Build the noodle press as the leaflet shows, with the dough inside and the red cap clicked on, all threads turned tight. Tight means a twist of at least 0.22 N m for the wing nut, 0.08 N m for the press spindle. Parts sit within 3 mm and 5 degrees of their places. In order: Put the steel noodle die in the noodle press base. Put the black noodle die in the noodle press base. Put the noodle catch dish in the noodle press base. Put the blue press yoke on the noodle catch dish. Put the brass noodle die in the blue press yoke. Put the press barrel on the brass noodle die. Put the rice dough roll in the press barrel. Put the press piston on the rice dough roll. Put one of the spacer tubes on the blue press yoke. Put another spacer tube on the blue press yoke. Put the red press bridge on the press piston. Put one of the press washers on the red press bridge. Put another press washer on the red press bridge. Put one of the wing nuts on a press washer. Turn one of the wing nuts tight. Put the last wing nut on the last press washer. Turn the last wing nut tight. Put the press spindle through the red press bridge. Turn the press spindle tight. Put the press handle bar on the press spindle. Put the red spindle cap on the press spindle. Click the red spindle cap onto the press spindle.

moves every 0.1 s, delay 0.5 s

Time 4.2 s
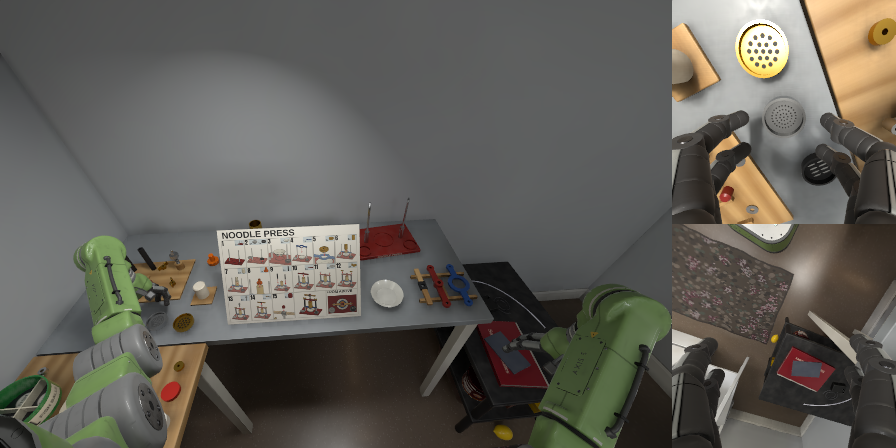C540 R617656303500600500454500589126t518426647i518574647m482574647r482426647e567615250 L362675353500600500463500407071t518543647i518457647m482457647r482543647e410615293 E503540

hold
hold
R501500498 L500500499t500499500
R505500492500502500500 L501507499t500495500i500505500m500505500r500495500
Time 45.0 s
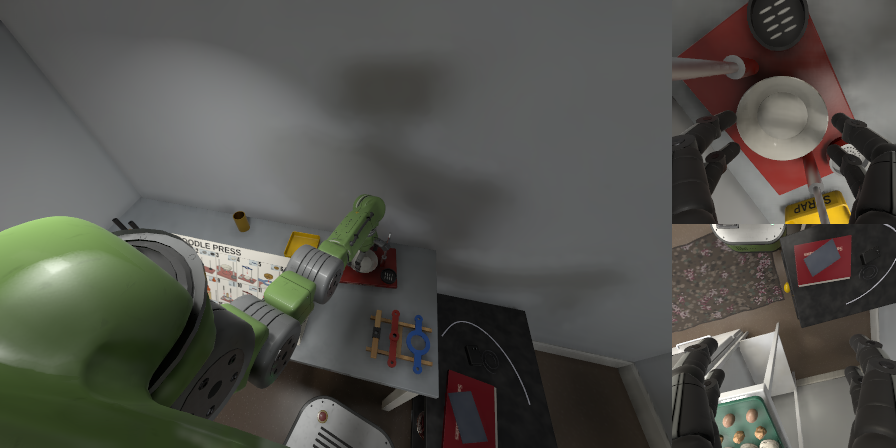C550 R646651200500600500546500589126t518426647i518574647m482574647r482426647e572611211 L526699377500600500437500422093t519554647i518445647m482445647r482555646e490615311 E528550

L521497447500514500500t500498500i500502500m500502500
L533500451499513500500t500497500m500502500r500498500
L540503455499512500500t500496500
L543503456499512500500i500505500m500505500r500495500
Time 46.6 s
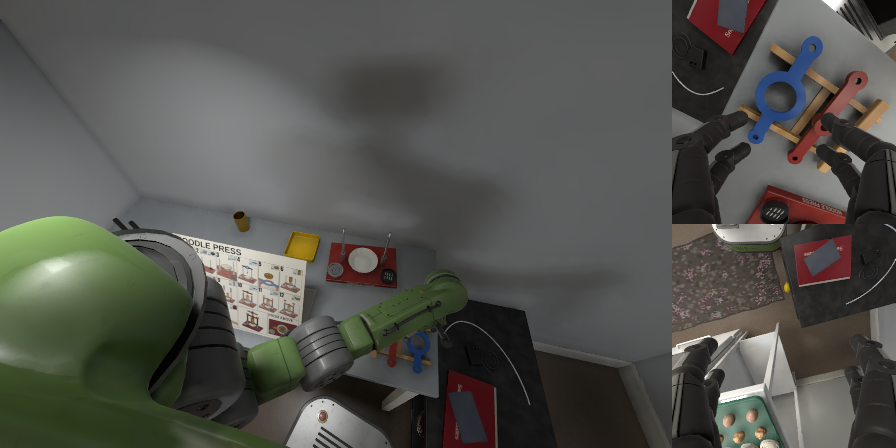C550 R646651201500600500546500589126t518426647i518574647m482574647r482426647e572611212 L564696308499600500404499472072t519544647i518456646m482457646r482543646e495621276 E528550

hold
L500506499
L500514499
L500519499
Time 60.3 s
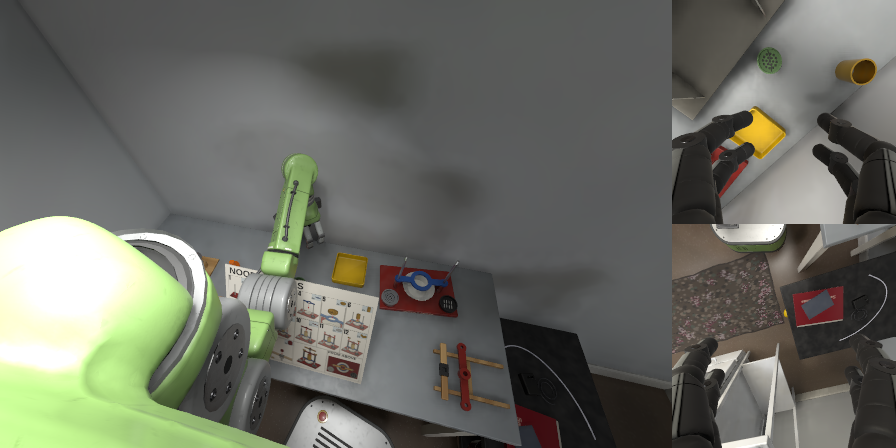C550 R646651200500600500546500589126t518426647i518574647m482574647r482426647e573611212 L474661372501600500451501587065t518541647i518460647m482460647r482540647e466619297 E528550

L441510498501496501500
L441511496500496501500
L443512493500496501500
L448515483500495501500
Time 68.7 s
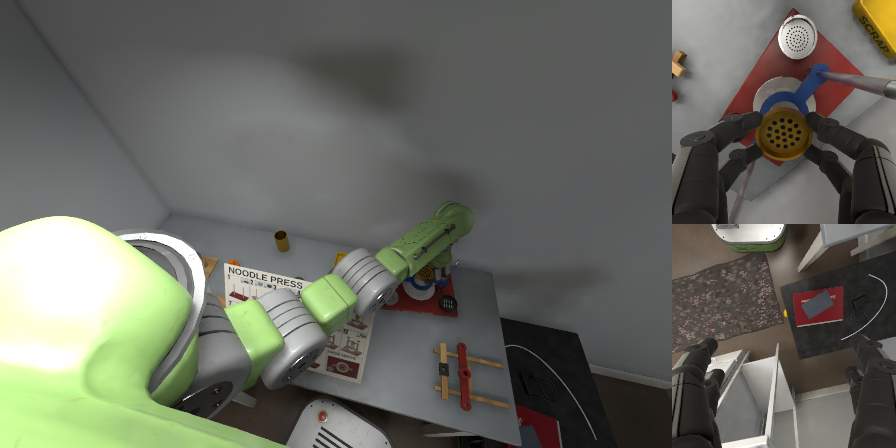C550 R645651200500600500546500589126t518426647i518574647m482574647r482426647e572610212 L573684350500600499451500587040t519528646i518472646m482472646r482528646e514607303 E528550

Li502525492m502526491r502474491
Li502525492m502526491r502474491
L499500500i502525492m502526491r502474491
L499502500i502525492m502526491r502474491
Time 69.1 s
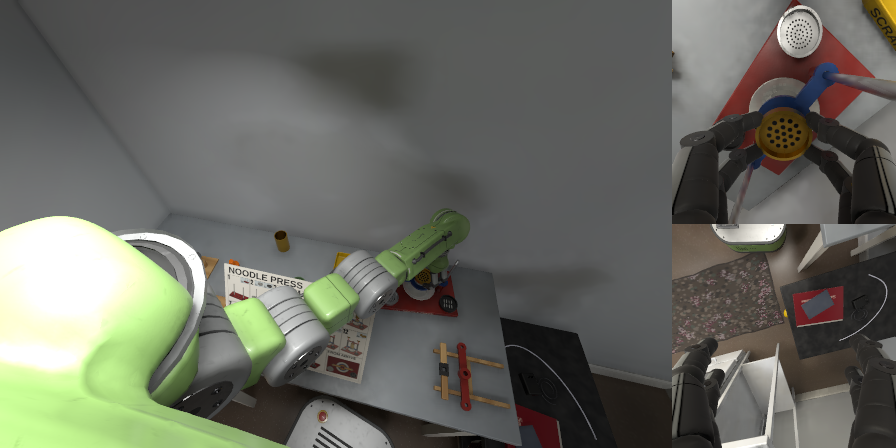C550 R645651200500600500546500589126t518426647i518574647m482574647r482426647e572610212 L573687351500600500451500587040t519528646i518472646m482472646r482528646e514608303 E528550

L499504500i502525492m502526491r502474491
L498505500i502525492m502526491r502474491
L499504499i502525492m502526491r502474491
L499504499i503525492m502526491r502474491
L499504499i503525492m503526491r503474491
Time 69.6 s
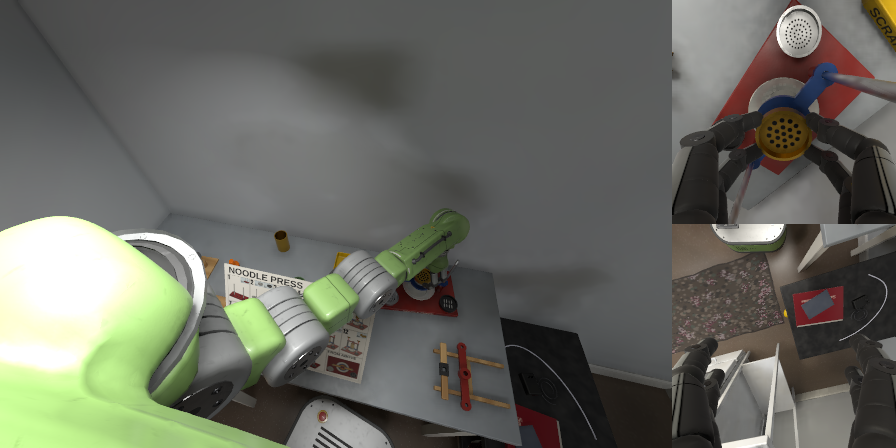C550 R645651200500600500546500589126t518426647i518574647m482574647r482426647e572610212 L573687351500600500451500587040t519528646i518472646m482472646r482528646e514608303 E528550

L498504499i503525492m503526491r503474491
L498504499i503525492m503526491r503474491
Li503525492m503526491r503474491
Li503525492m503526491r503474491
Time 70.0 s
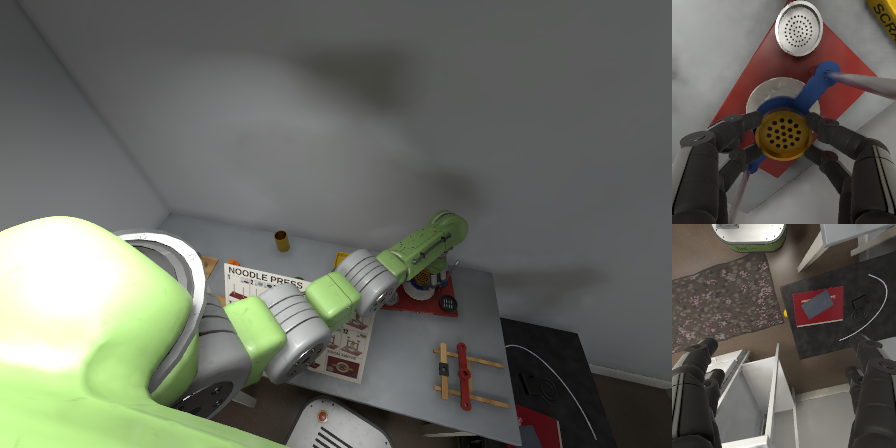C550 R645651200500600500546500589126t518426647i518574647m482574647r482426647e572610212 L573690351500600500451500587040t519528646i518472646m482472646r482528646e514608303 E528550

Li503525492m503526491r503474491
Li503525492m503526491r503474491
Lt500491498i501513497m501514497r501487497
Lt500501500i500501500m500501500r500499500
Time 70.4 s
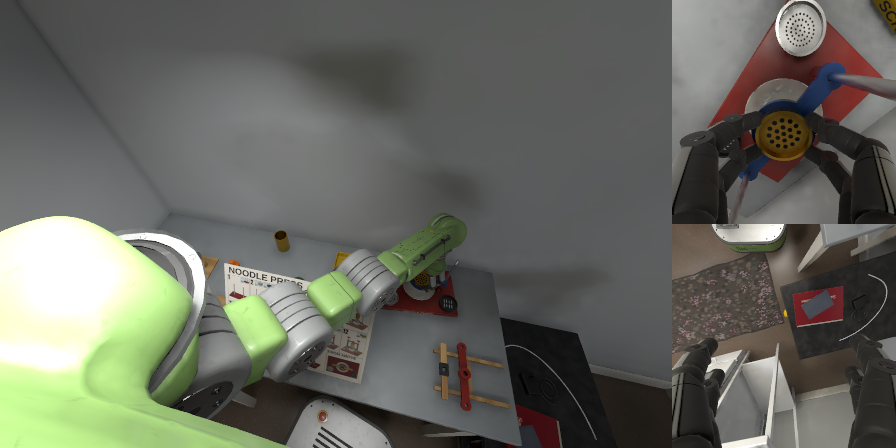C550 R645651200500600500546500589126t518426647i518574647m482574647r482426647e572610212 L573692351500600500451500587040t519528646i518472646m482472646r482528646e515608304 E528550

Li500499500m500499500r500501500
L498499500t500501500i500499500m500498500r500501500
Lt500501500i500499500m500498500r500501500
Lt500502500i500498500m500498500r500502500
L498494499t500509500i500492500m500492500r500508500
L498484499i500490500r500510500
L498471500t500506500i500494500r500506500
L496459500i500498500m500498500r500502500
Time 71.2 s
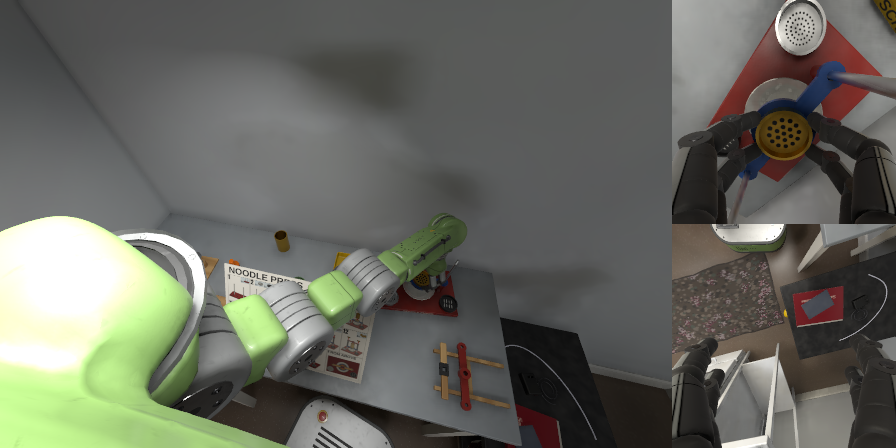C550 R645651200500600500546500589126t518426647i518574647m482574647r482426647e572610212 L573692351500600500451500587045t519530646i518469646m482469646r482531646e515608304 E528550

L490449502
L482444504
L472446507499499501500
L461452511
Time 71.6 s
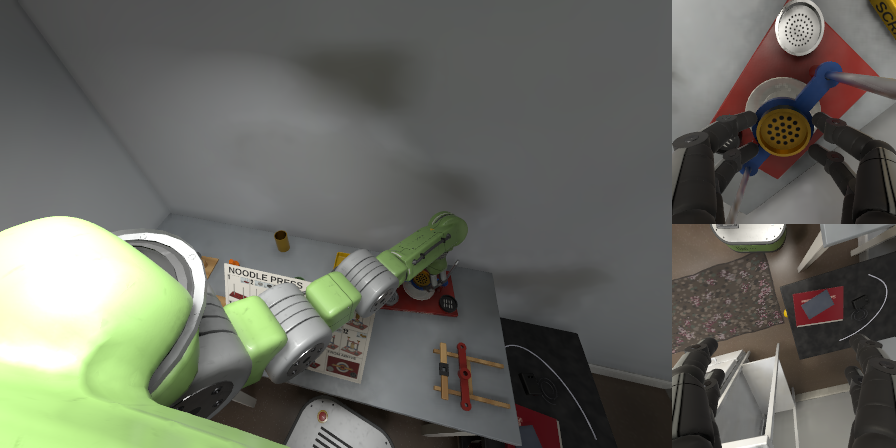C550 R645651200500600500546500589126t518426647i518574647m482574647r482426647e572610212 L573688351500600500451500587060t519538647i518462646m482463646r482538646e513608303 E528550

L452462514499499501500
L445473516499498501500
L441481517
L439487517500498501500
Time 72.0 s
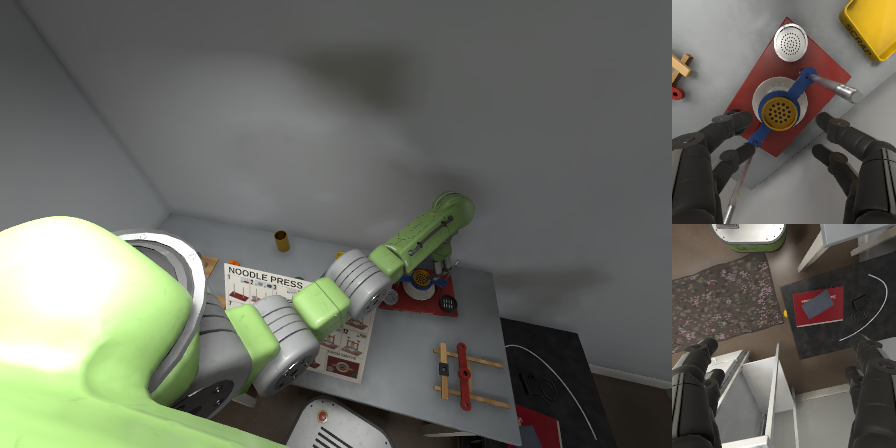C550 R645651200500600500546500589126t518426647i518574647m482574647r482426647e572610212 L568667352501600501451500587062t519539647i518461646m482462646r482539646e508604301 E528550

L438492517
L437496516499499501500
L437500516499498501500
L438504516
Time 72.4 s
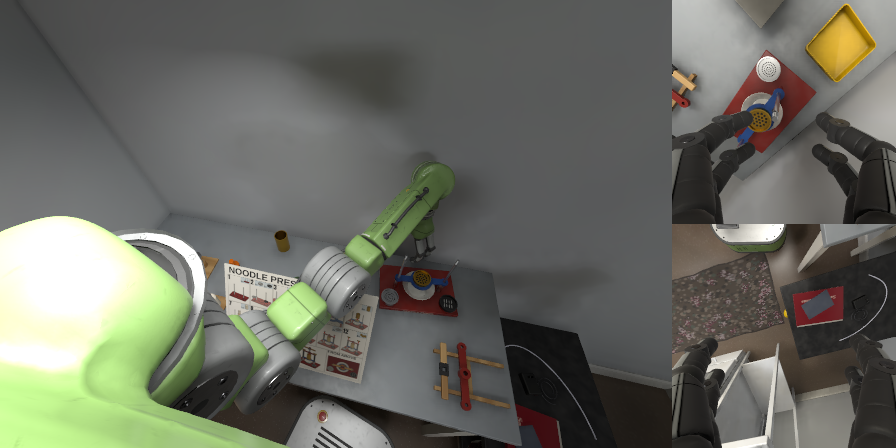C550 R645651200500600500546500589126t518426647i518574647m482574647r482426647e572610212 L549652358501600500449500586062t519539647i518461646m482462646r482539646e496602301 E528550

L438509517500498500500
L440512518
L442516519500499501500
L444519521501498501500
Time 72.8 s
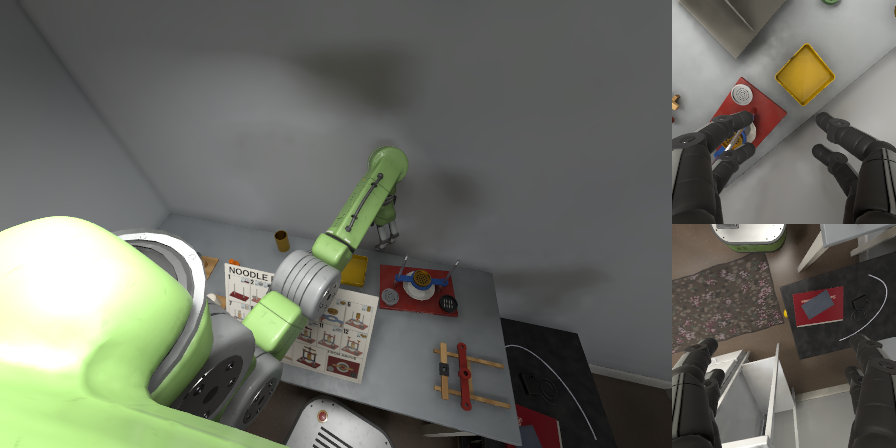C550 R646651200500600500546500589126t518426647i518574647m482574647r482426647e573610212 L523649365500600500447500585062t519539647i518461646m482462646r482539646e484604300 E528550

L445522522
L447523524501498501500
L449526525
L451528526501499500500
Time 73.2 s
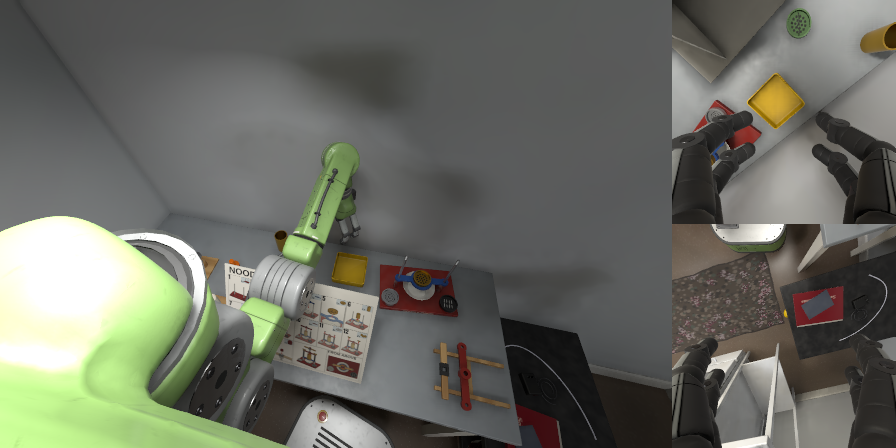C550 R646651200500600500546500589126t518426647i518574647m482574647r482426647e573610212 L499653373501600500445501584062t519539647i518461646m482462646r482539646e475607302 E528550

L451530526501498500500
L451530527
L457530525501499501500
L465529520501499501500
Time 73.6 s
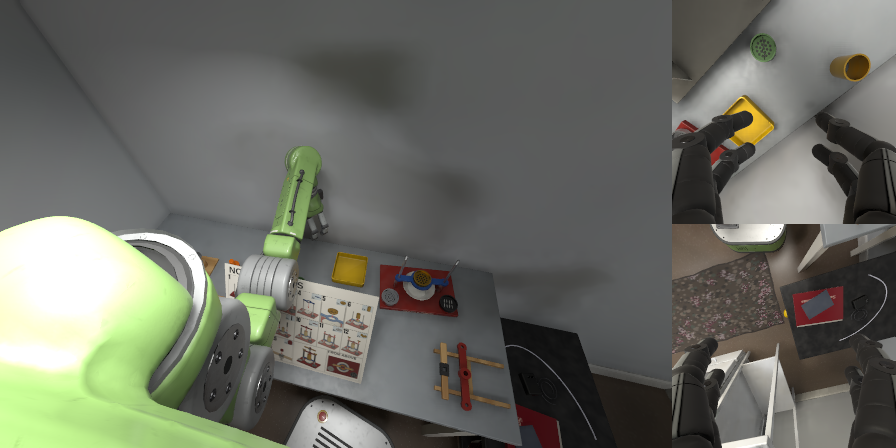C550 R646651200500600500546500589126t518426647i518574647m482574647r482426647e573610212 L476663383500600499443501582062t519539647i518461646m482462646r482539646e467611308 E528550

L477528512
L490524505
L499517501
hold
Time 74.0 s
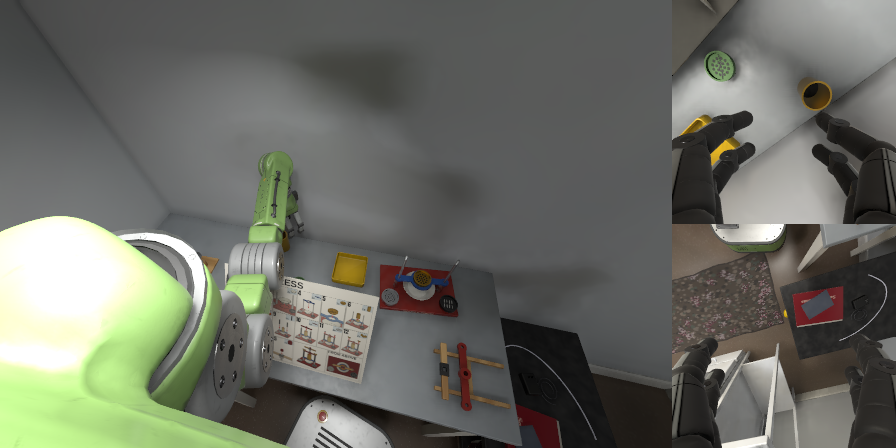C550 R646650200500600500546500589126t518426647i518574647m482574647r482426647e573610212 L456676394501600499442501581062t519539647i518461646m482462646r482539646e459611319 E528550

L502501499
hold
hold
hold
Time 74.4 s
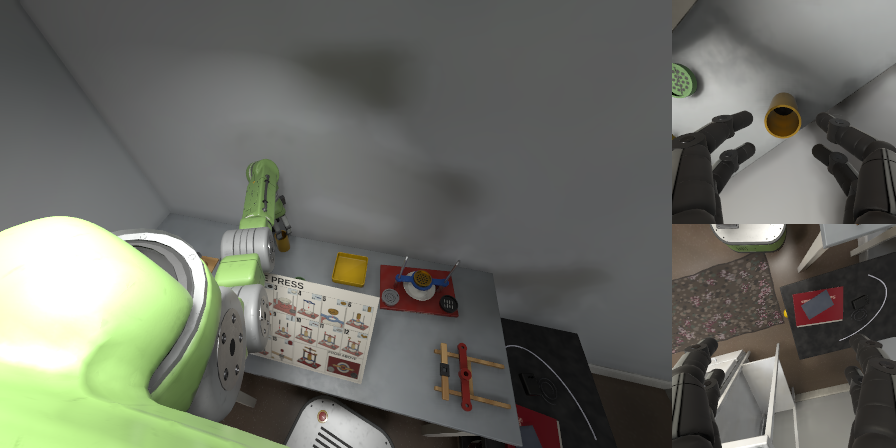C550 R646650200500600500546500589126t518426647i518574647m482574647r482426647e573610211 L448687398500600499441501581062t519539647i518461646m482462646r482539646e456611323 E528550

hold
L501499499
hold
hold
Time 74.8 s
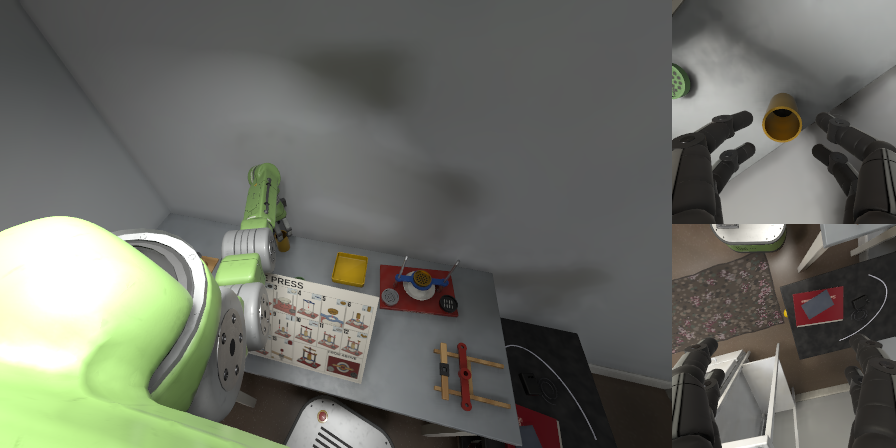C550 R646650200500600500546500589126t518426647i518574647m482574647r482426647e573610212 L448688398500600500441500581062t519539647i518461646m482462646r482539646e457612323 E528550

hold
L500507498t500495500i500505500m500505500r500495500
L501515497501499500500
L501520497t500495500i500505500m500505500r500495500
L500519499t500495500i500505500m500505500r500495500
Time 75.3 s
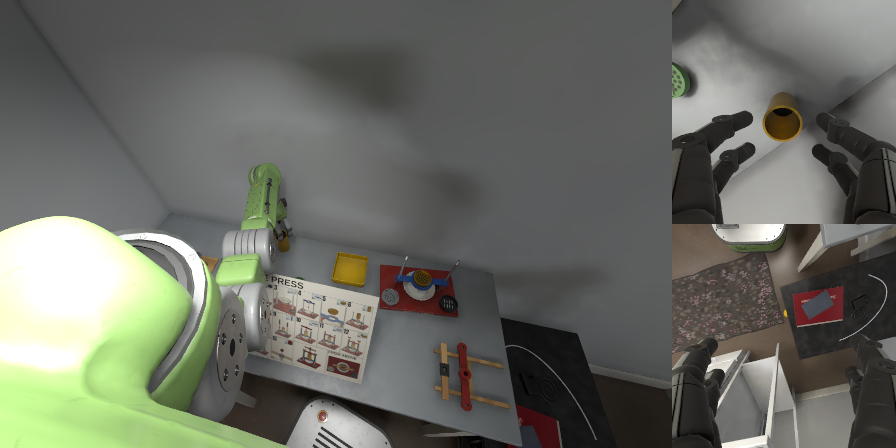C550 R646650200500600500546500589126t518426647i518574647m482574647r482426647e573610211 L448688398500600500441500581062t519539647i518461646m482462646r482539646e457612323 E528550

L500515499t500495500i500505500m500505500r500495500
L500510499t500495500i500505500m500505500r500495500
Lt500495500i500505500m500505500r500495500
Lt500495500i500505500m500505500r500495500
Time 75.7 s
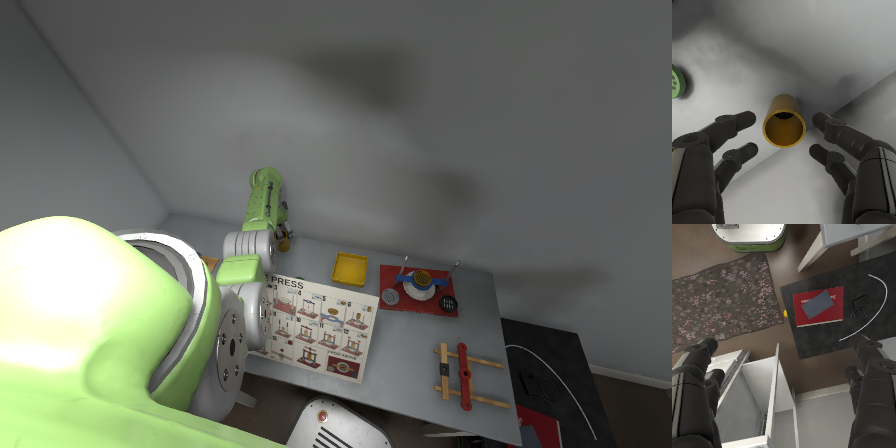C550 R646650200500600500546500589126t518426647i518574647m482574647r482426647e573610212 L449693398500600500440500580053t519534647i518465646m482466646r482535646e457613323 E528550

Lt500495500i500505500m500505500r500495500
Lt500495500i500505500m500505500r500495500
L500500499t499500500i500505500m500501500r500501500
L500499499t499496499i500504499m500505499r500495499
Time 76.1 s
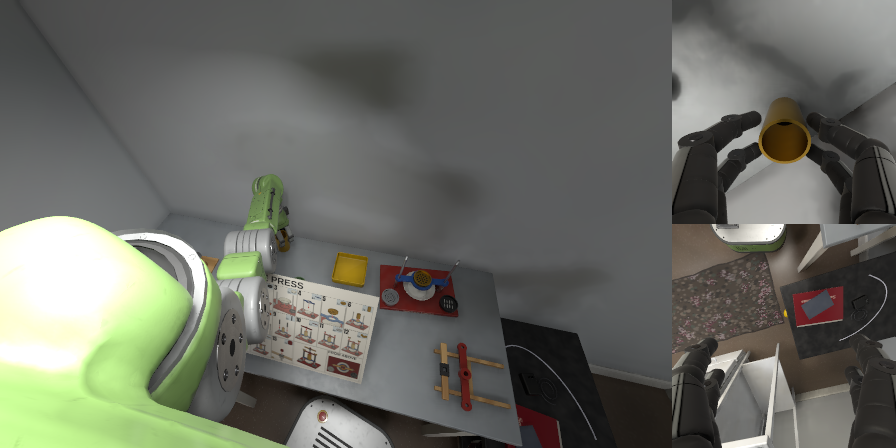C550 R646650200500600500546500589126t518426647i518574647m482574647r482426647e573610211 L449698398500600500440500580041t519528647i518471646m482471647r482529647e457613324 E528550

L500495499t500489496i500514495m500515495r500484495
L500489499t500482494i500522492m500524491r500475491
L501479499t500486495i500519494m500521493r500479493
L504469498t500485495i500521493m500523492r500478492
L515460492500501500500t499484494i500524491m500525490r500475491
L526457486t499483493i500525490m500526489r500474490
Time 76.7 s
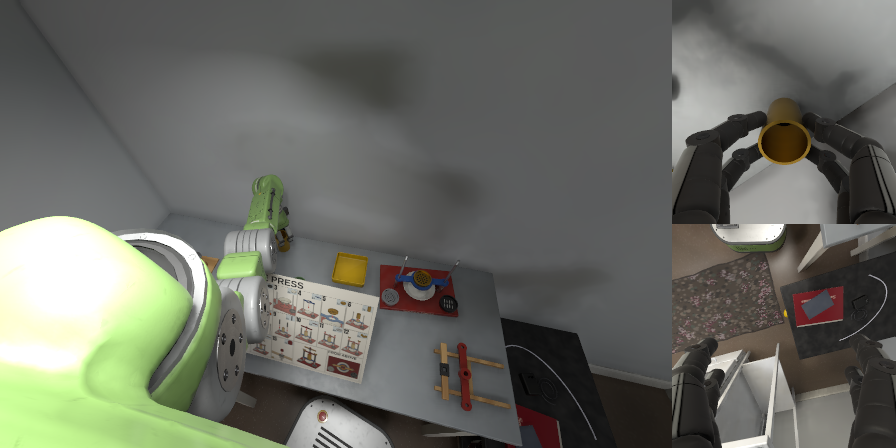C550 R646650200500600500546500589126t518426647i518574647m482574647r482426647e573610212 L449698398500600500440500580033t518525647i518476647m482475647r482526647e457614324 E528550

L538460480m500526490
L546466477499501500500
L550469476499502500500
L549471477
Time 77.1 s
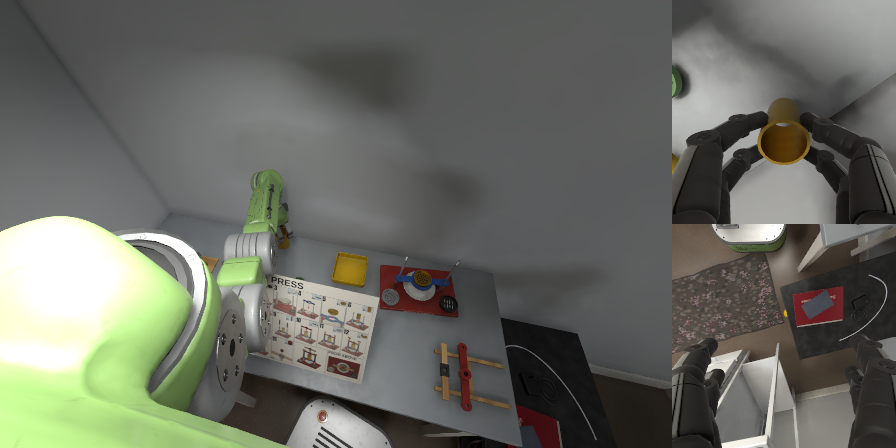C550 R646650200500600500546500589126t518426647i518574647m482574647r482426647e573610211 L450689397500600501440499580029t519522646i518477646m482476646r482524646e458614319 E528550

L550472479499501499500
L552473480499502499500
L554474482
L555475484
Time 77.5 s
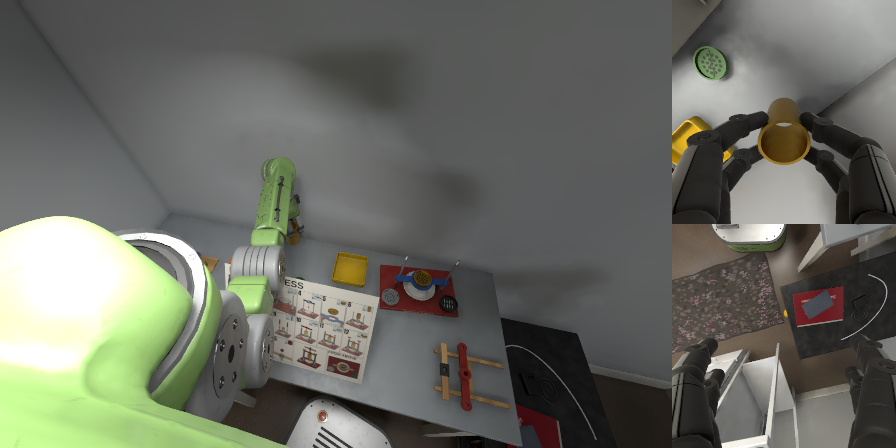C550 R646650200500600500546500589126t518426647i518574647m482574647r482426647e573610212 L466674389499600501442499581029t519522646i518477646m482476646r482524646e466614311 E528550

L556477486499501499500
L557478488499502499500
L556479490
L557479491500501499500
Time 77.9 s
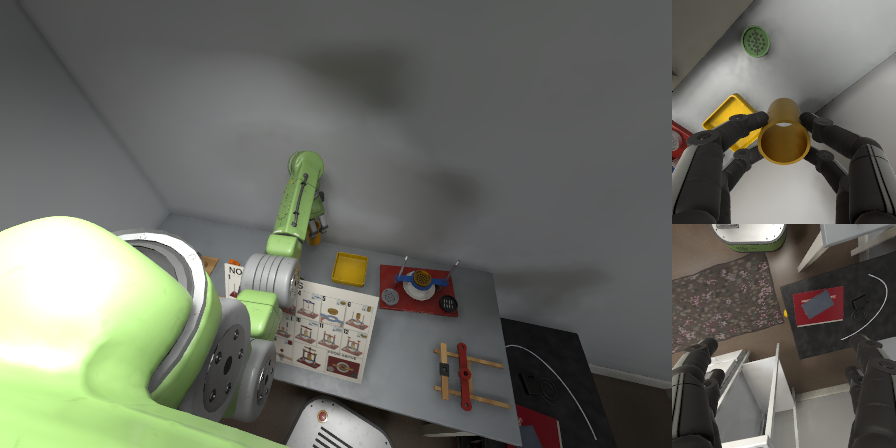C550 R646650200500600500546500589126t518426647i518574647m482574647r482426647e573610212 L487663381499600501444499583029t519522646i518477646m482476646r482524646e473610305 E528550

L557480492500502499500
L557482492
L557484492
L557487489500501500500e533484508
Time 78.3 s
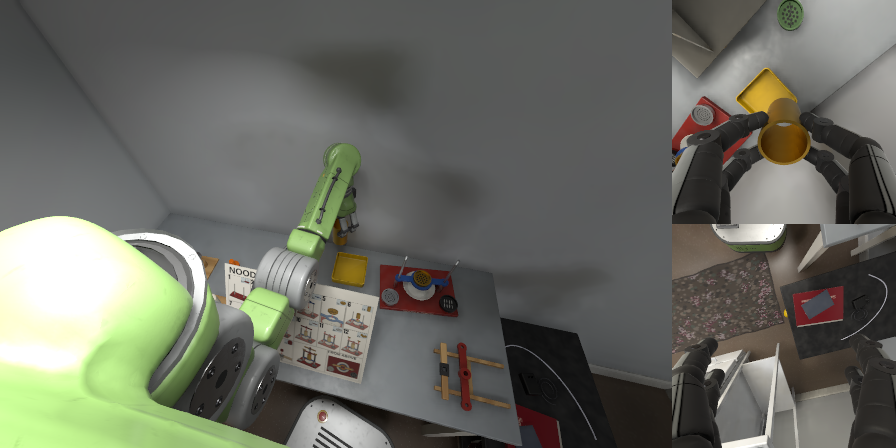C550 R646651200500600500546500589126t518426647i518574647m482574647r482426647e573610212 L511654376499600500445500584029t519522646i518477646m482476646r482524646e483603306 E528550

L557491485500502499500
L555498481500502499500
L549509475500502499500
L540521469
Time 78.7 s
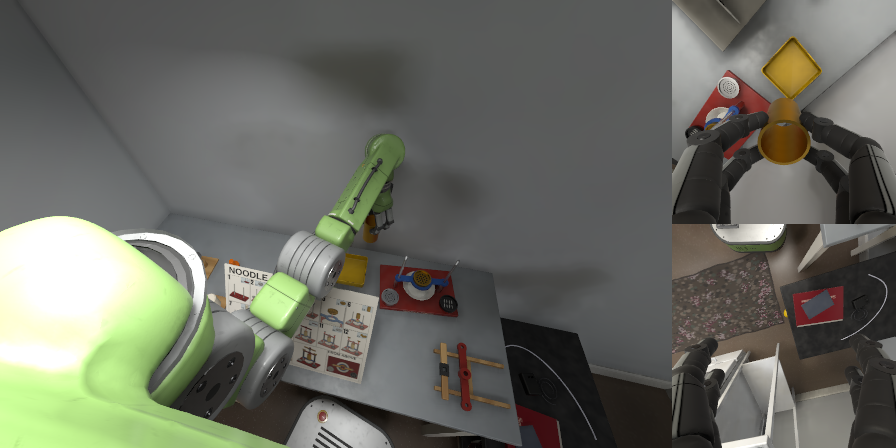C550 R646651200500600500546500589126t518426647i518574647m482574647r482426647e572610212 L535647373500600500447500585029t519522646i518477646m482476646r482524646e495595309 E528550

L530532465501502499500
L522539466
L512541475500501499500
L506538486
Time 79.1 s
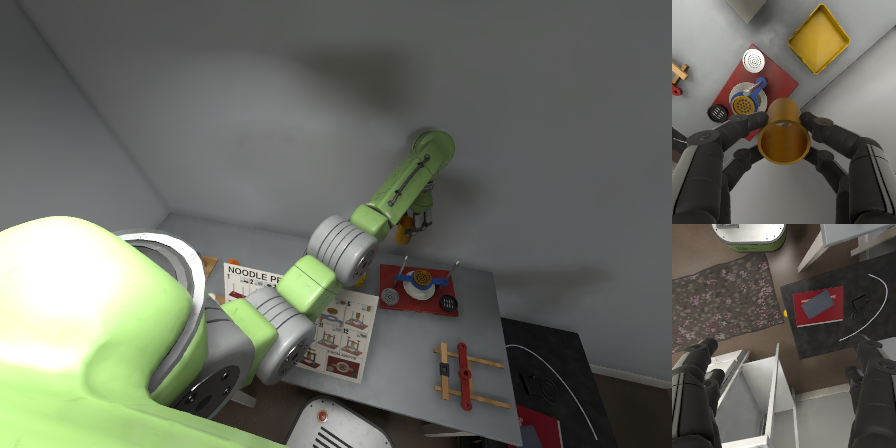C550 R645650200500600500546500589126t518426647i518574647m482574647r482426647e572609211 L559644366499600500448500586029t519522646i518477646m482476646r482524646e508590309 E528550

L501530495
L499521498
L498510500
L498503499
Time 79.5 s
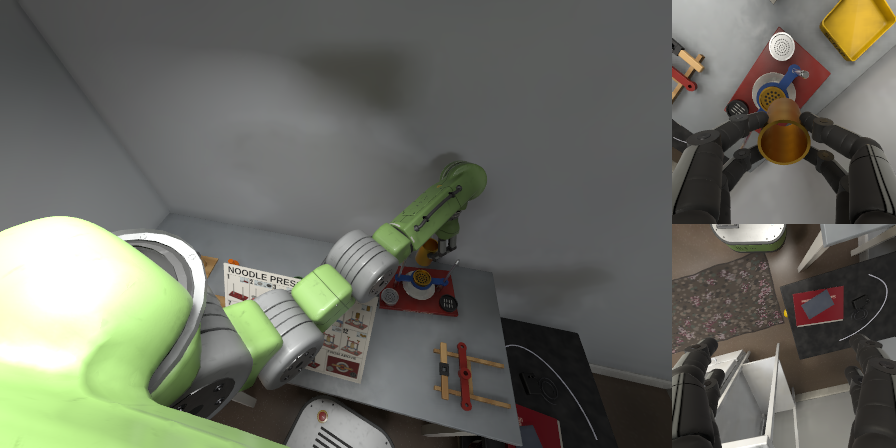C550 R645650200500600500546500589126t518426647i518574647m482574647r482426647e572609212 L572659353499600500450499587029t519522646i518477646m482476646r482524646e512598303 E528550

hold
hold
hold
hold
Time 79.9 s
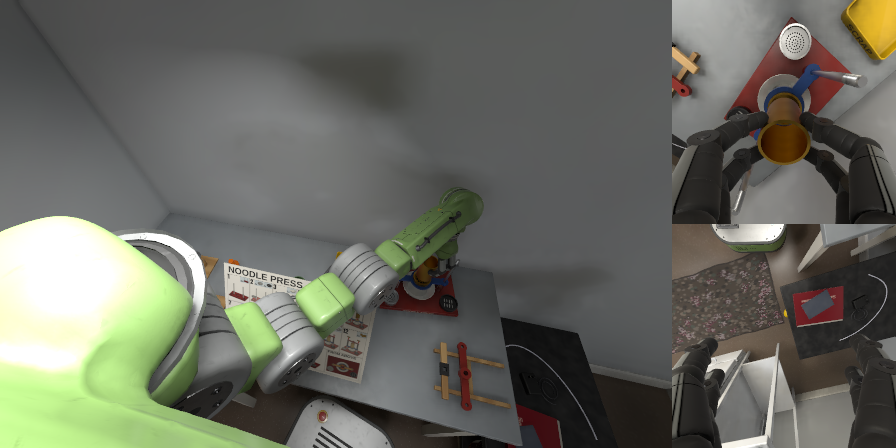C550 R645650200500600500546500589126t518426647i518574647m482574647r482426647e572609211 L573671351500600500451500587029t519522646i518477646m482476646r482524646e513602302 E528550

L497498500
hold
hold
hold
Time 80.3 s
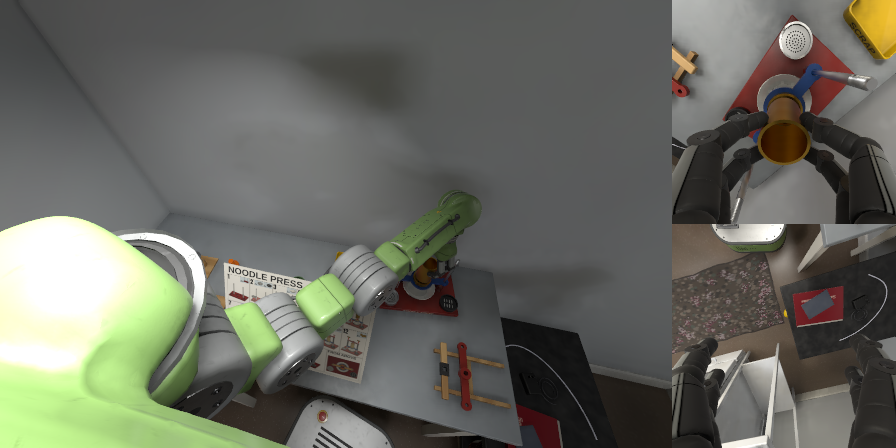C550 R645650200500600500546500589126t518426647i518574647m482574647r482426647e572609212 L573671351500600500451500587029t519522646i518477646m482476646r482524646e513602302 E528550

L498499499
L499502500
L499504500
L499504500
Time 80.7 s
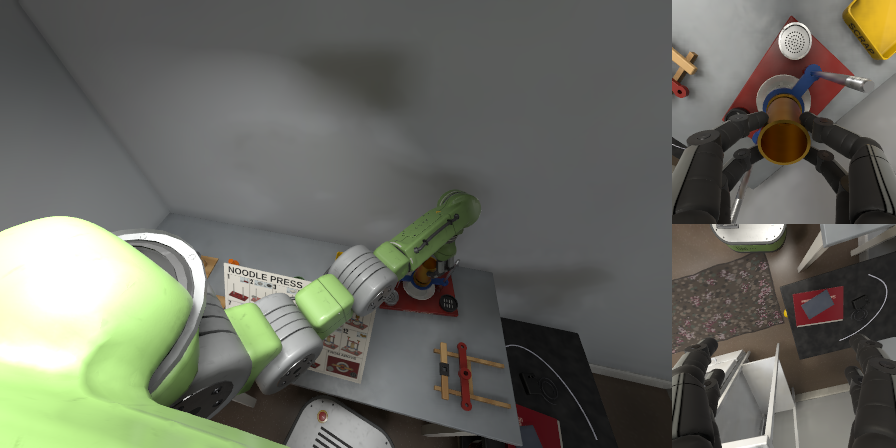C550 R645650200500600500546500589126t518426647i518574647m482574647r482426647e572609212 L572671351500600500451500587029t519522646i518477646m482476646r482524646e512602302 E528550

L499504500
L499504499
L498504499
L498503499
L498502500
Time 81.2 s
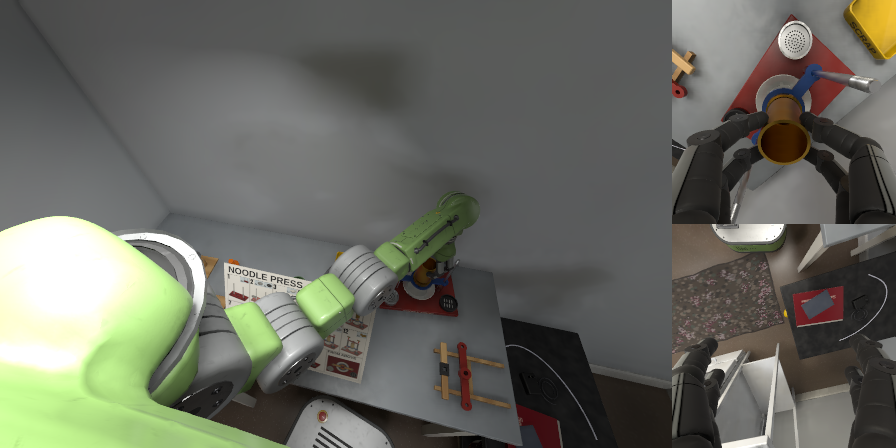C550 R645650200500600500546500589126t518426647i518574647m482574647r482426647e572609212 L573673351500600500451500587029t519522646i518477646m482476646r482524646e513603302 E528550

hold
hold
hold
Lt499489496i500517494m500517494r500483494
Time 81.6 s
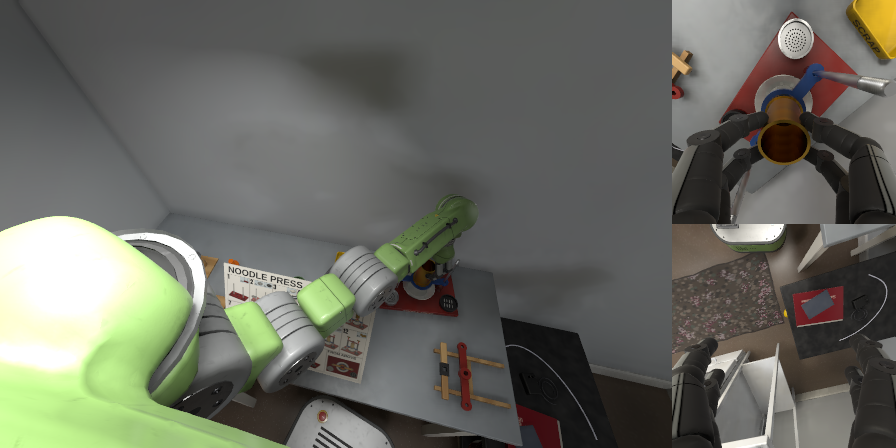C550 R645650200500600500546500589126t518426647i518574647m482574647r482426647e572609212 L573675351500600500451500587029t519522646i518477646m482476646r482524646e513604302 E528550

L499498499t500497499i500504499m500504499r500496499
Lt500501500i500499500m500499500r500501500
Lt500501500i500499500m500499500r500501500
Lt500502500i500499500m500499500r500501500
L498497499t500502500i500498500m500498500r500502500
L498489499t500507500i500493500m500494500r500506500
L498480499t499508500i500491500m500492500r500508500
L495467500t499506500i500494500m500495500r500505500
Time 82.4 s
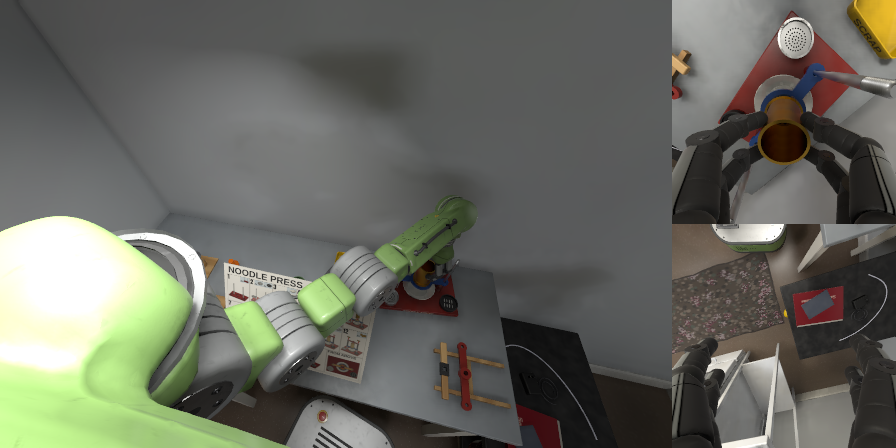C550 R645650200500600500546500589126t518426647i518574647m482574647r482426647e572609212 L573676351500600500451500587033t519524646i518475646m482474646r482526646e513604302 E528550

L489458500r500502500
L474456502
L458462503
L446474504e468504493
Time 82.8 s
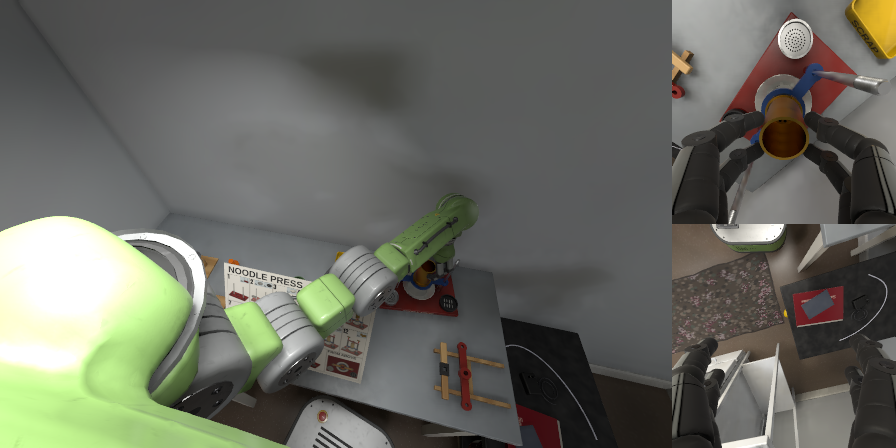C550 R645650200500600500546500589126t518426647i518574647m482574647r482426647e572609212 L573671351500600500451500587045t519531646i518469646m482469646r482531646e513602302 E528550

L440484505e466509492
L437492506
L437495507
L436498507
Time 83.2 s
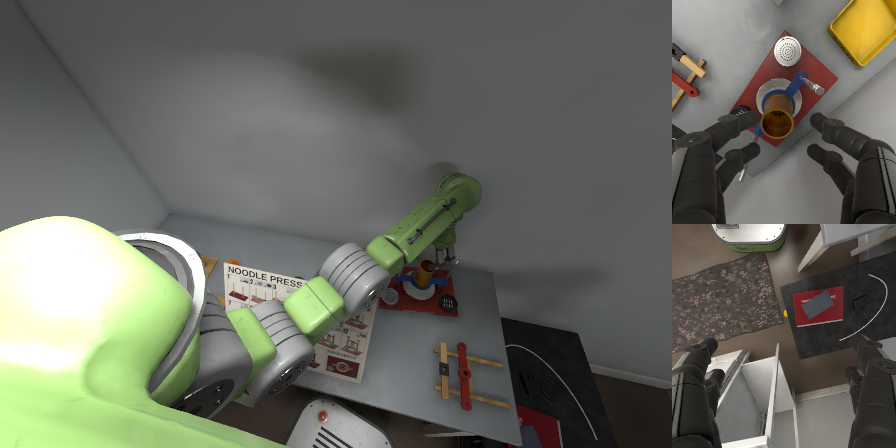C550 R645650200500600500546500589126t518426647i518574647m482574647r482426647e572609212 L563655352501600501451500587050t518533646i518467646m482467646r482533646e505599300 E528550

L437499507
L437502508499499501500
L437503509
L437505509
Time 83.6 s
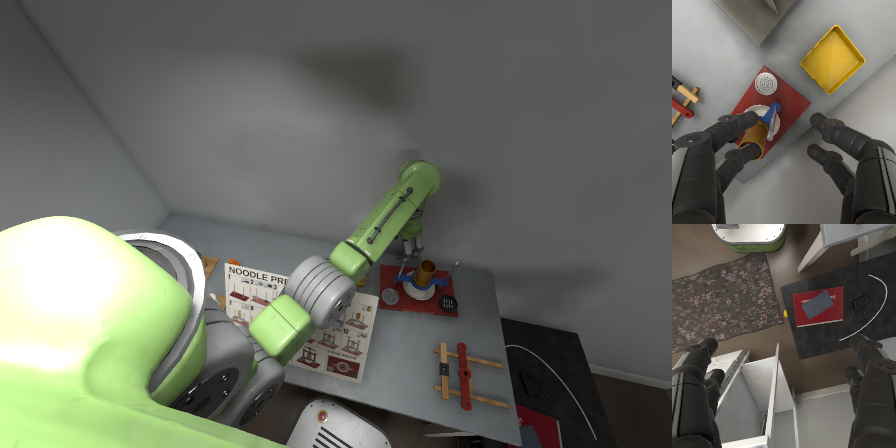C550 R646650200500600500546500589126t518426647i518574647m482574647r482426647e573610212 L539650354501600501451500587050t518533646i518467646m482467646r482533646e491604296 E528550

L437506509
L437507509
L438508510
L439508510
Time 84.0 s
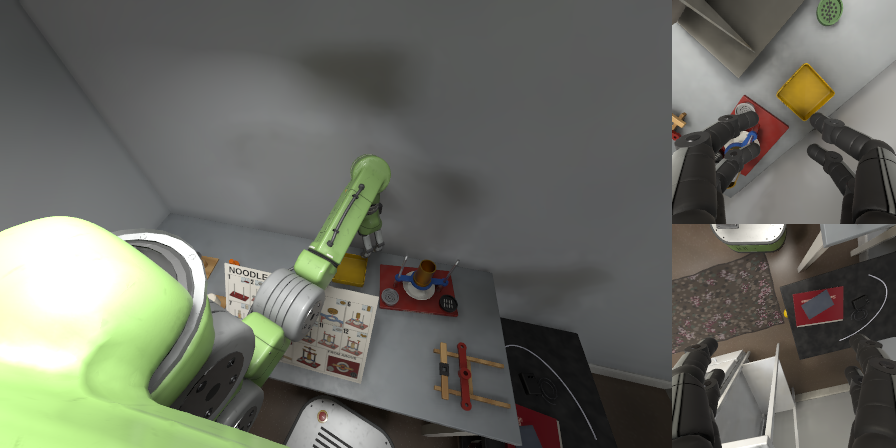C550 R646650201500600500546500589126t518426647i518574647m482574647r482426647e573610212 L514651358501600500450501587050t518533646i518467646m482467646r482533646e479606292 E528550

L440509510501499501500
L439509510
L439510510
L439510508
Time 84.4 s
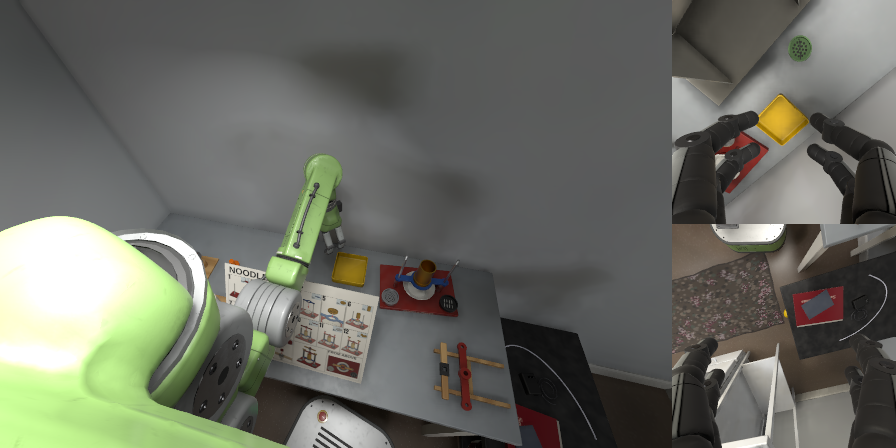C550 R646650201500600500546500589126t518426647i518574647m482574647r482426647e573610212 L488653362501600499450501587050t518533646i518467646m482467646r482533646e470609290 E528550

L440511507
L440511505
L439512503
L440514499
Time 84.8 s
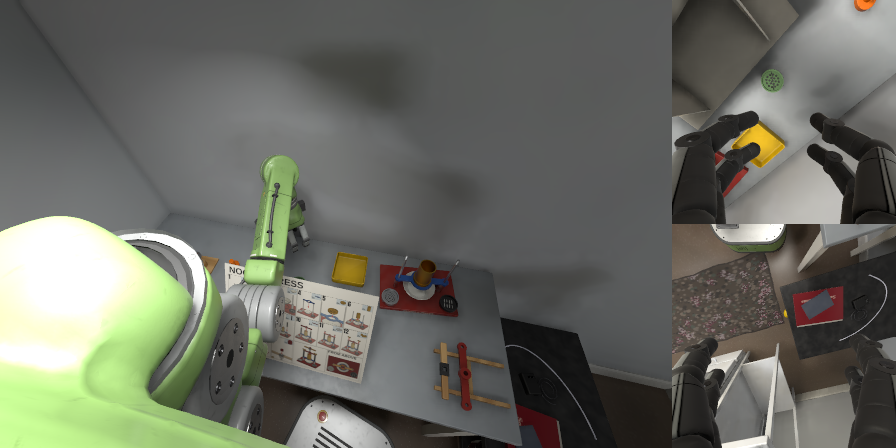C550 R646650201500600500546500589126t518426647i518574647m482574647r482426647e573610212 L463657367501600500449501586050t518533646i518467646m482467646r482533646e463612292 E528550

L441515495
L442517488
L446518481
L454521469
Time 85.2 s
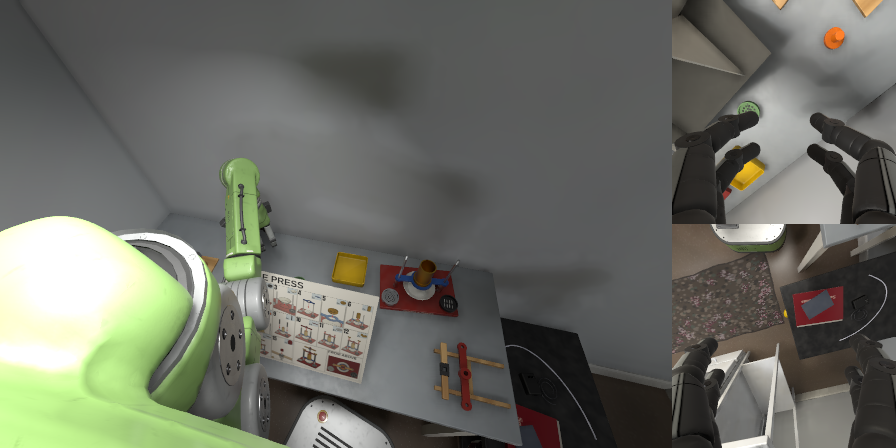C550 R646650201500600500546500589126t518426647i518574647m482574647r482426647e573610212 L438662369501600500449501586050t518533646i518467646m482467646r482533646e455615296 E528550

L463522459500499501500
L471524451
L477523450
L482523456
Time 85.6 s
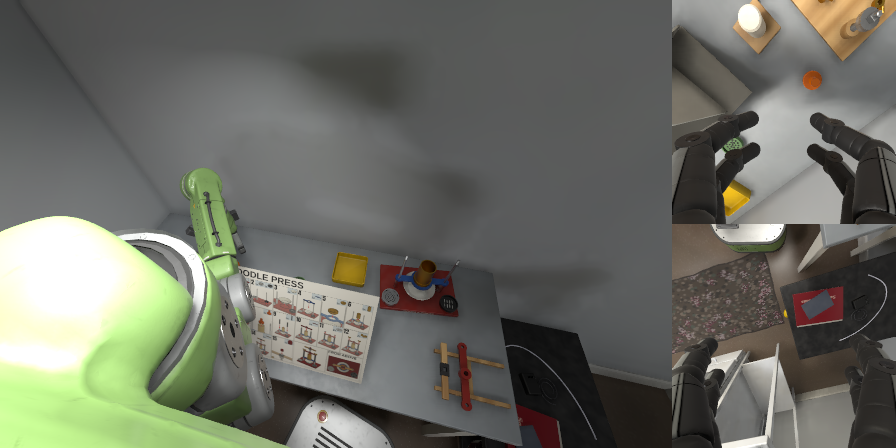C550 R646650200500600500546500589126t518426647i518574647m482574647r482426647e573610212 L415670364501600500449501586050t518533646i518467646m482467646r482533646e447618296 E528550

L486524466500500501500
L492523480
L497520493
L499512499
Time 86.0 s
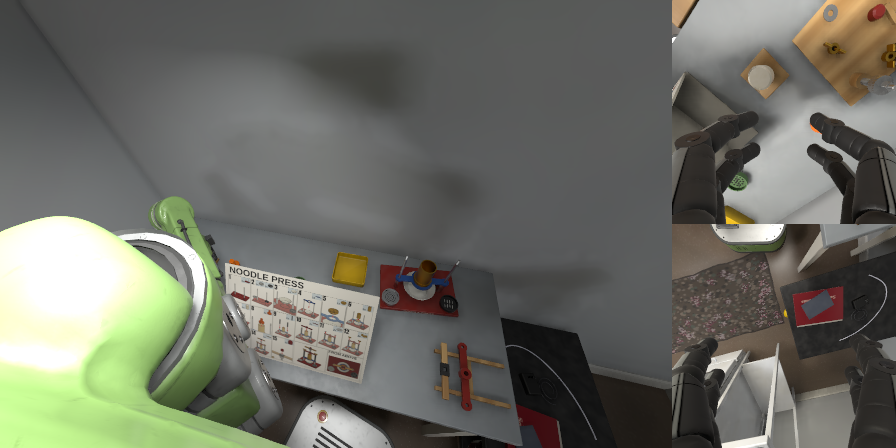C550 R646650201500600500546500589126t518426647i518574647m482574647r482426647e573610212 L401679346501600500448500586050t518533646i518467646m482467646r482533646e447625285 E528550

hold
hold
hold
hold
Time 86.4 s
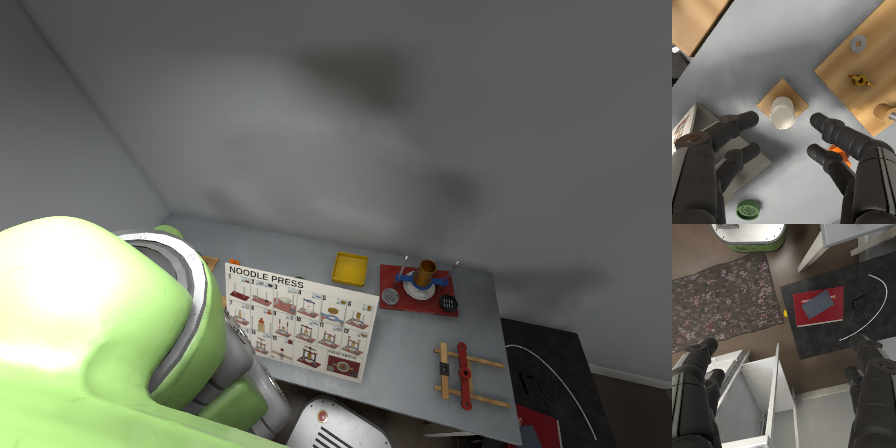C550 R646650201500600500546500589126t518426647i518574647m482574647r482426647e573610212 L398689337500600500448500586050t518533646i518467646m482467646r482533646e448629280 E528550

hold
L501500500
hold
L501500499
hold
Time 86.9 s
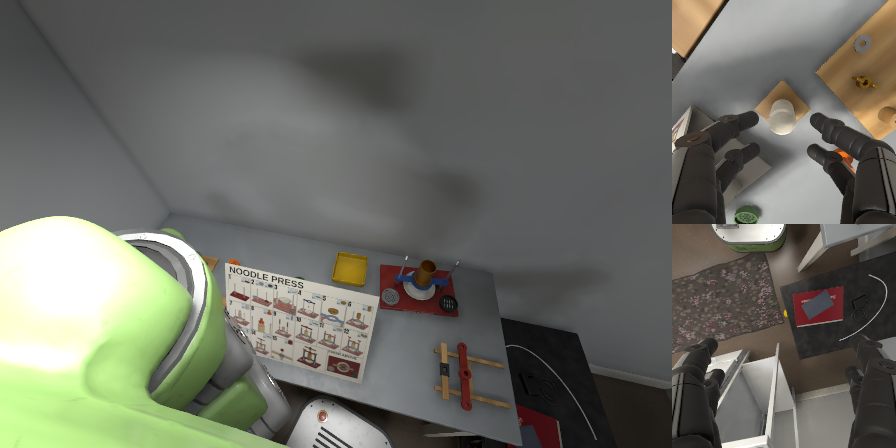C550 R646650201500600500546500589126t518426647i518574647m482574647r482426647e573610212 L398690337500600500449500586050t518533646i518467646m482467646r482533646e448630279 E528550

hold
hold
L500507499t500496500i500505500m500505500r500495500
L501515499
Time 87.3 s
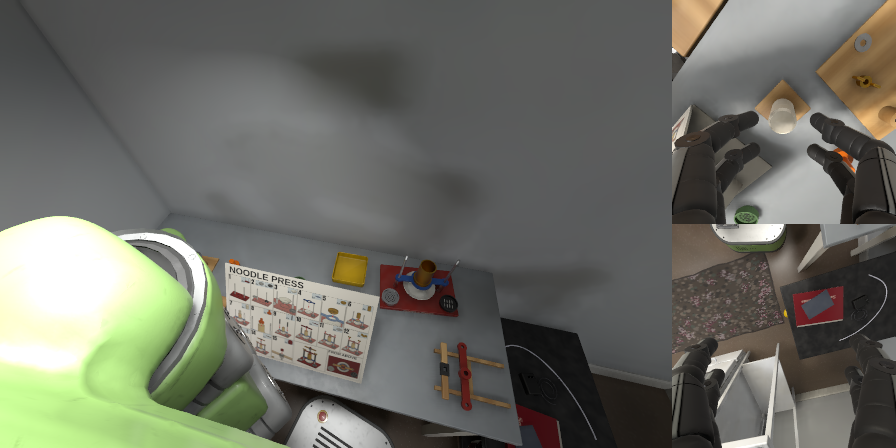C550 R646650201500600500546500589126t518426647i518574647m482574647r482426647e573610212 L398690337500600500448500586050t518533646i518467646m482467646r482533646e449630279 E528550

L501519499t500496500m500505500r500495500
L500519499t500496500i500505500m500505500r500495500
L500517499t500499500i500501500m500501500r500499500
L500512499t500495499i500508498m500508498r500492498
L500506500t500498500i500502500m500501500r500498500
